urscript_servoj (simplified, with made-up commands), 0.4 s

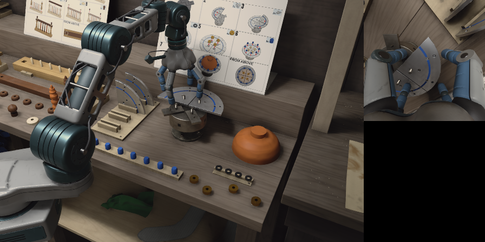R joints 9 -54 41 59 26 79 -26, 601 275 124, 6 -6 -100, 69 72 0, 114, tips 0 -67 157, 66 0 157, 0 66 157, -66 0 157. Torso joints 572. Base. Camera 306 -744 786, 22 77 -60, 96 -28 0
servoj([0.1624, -0.9492, 0.7140, 1.0311, 0.4459, 1.3758, -0.4605])
rq_move(74)
set_thumb([0.000, -0.067, 0.157])
set_index([0.066, 0.000, 0.157])
set_middle([0.000, 0.066, 0.157])
set_ring([-0.066, 0.000, 0.157])
set_torso([0.572])
set_base([0.000, 0.000, 0.0000])

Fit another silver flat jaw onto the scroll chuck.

servoj([0.1945, -0.9378, 0.7459, 0.8584, 0.3542, 1.5331, -0.4198])
set_thumb([0.000, -0.066, 0.157])
set_middle([0.000, 0.067, 0.157])
set_ring([-0.067, 0.000, 0.157])
set_base([0.000, 0.000, -0.0004])
